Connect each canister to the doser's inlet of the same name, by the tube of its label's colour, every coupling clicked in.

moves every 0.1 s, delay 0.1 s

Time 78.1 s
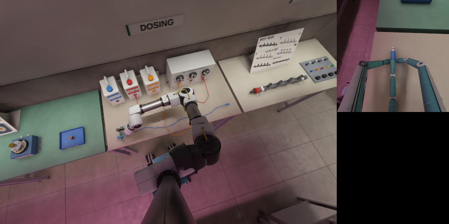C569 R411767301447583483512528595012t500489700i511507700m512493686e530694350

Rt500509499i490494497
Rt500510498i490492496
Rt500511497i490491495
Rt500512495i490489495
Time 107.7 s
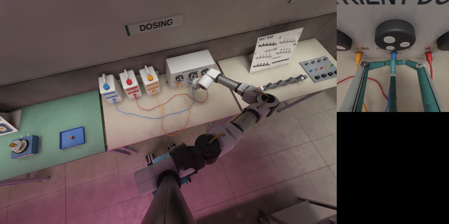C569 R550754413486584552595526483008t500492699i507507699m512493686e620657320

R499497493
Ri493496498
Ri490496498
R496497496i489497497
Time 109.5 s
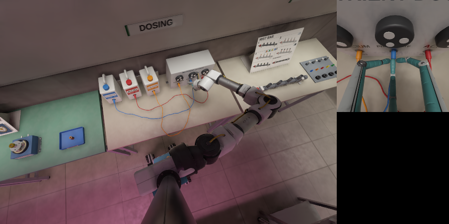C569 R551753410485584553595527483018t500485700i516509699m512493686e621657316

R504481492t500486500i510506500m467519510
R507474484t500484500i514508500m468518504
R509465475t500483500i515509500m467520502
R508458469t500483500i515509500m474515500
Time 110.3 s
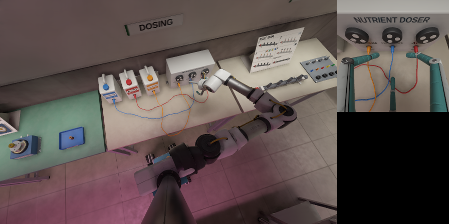C569 R555733397486583553595527483099t500445700i547527700m450529700e629651302

R505463468t500483500i515509500m486508500
R504472474t500483500i515509500m485508500e509500472
R502483484t500483500i515509500m485509500e507504480
R500491492t500483500i515509500m485509500
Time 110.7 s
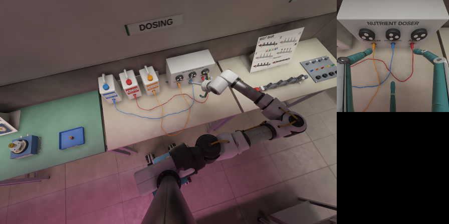C569 R557721387485584553595527483142t500422700i567539700m433539700e633648291

Rt500484500i514508500m486508500
hold
hold
hold
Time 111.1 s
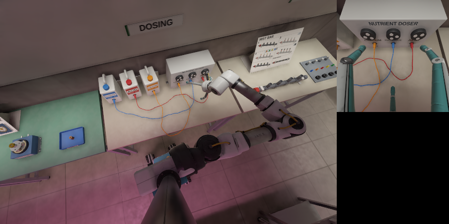C569 R557721386485584553595527483175t500403700i584548700m416548700e633650289

hold
hold
hold
hold
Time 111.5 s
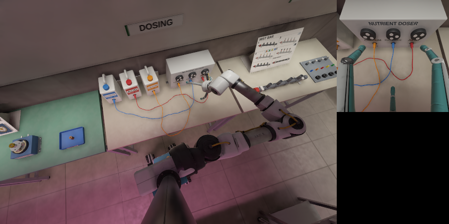C569 R557721387485584553595527483175t500403700i584548700m416548700e633650289

hold
hold
hold
hold
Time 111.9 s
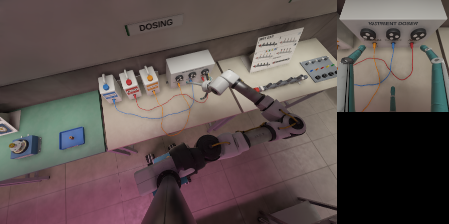C569 R557721387485584553595527483175t500403700i584548700m416548700e633650289

done
